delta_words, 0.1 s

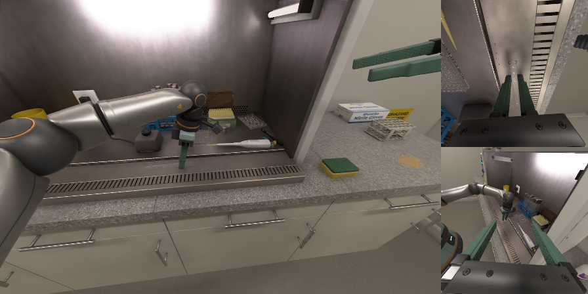R 254 47 288, -88 31 36, 36 -3 93, 80. L -128 342 369, -27 96 -4, 15 0 -99, 14. Camera 347, 0 60 80, 100 0 0

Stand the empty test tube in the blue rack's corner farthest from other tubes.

R right 0 L left 4 up 22 away 3 tipaway 1 ccw 1 close 14
